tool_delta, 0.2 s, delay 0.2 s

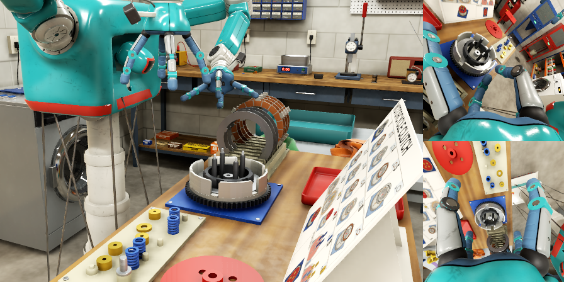R -78 92 719, -1 100 0, -24 -1 97, 126, tips 0 -73 123, 72 0 123, 0 72 123, -72 0 123. L 23 187 1044, -5 42 -91, -10 -91 -41, 13, tips 0 13 123, 96 0 108, 0 -13 123, -96 0 109. Base. Camera 1242, 0 28 96, 100 -2 0

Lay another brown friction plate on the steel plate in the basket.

R500500500 L532501446523461511500t500500500i500500500m500500500r501500501 B500500500
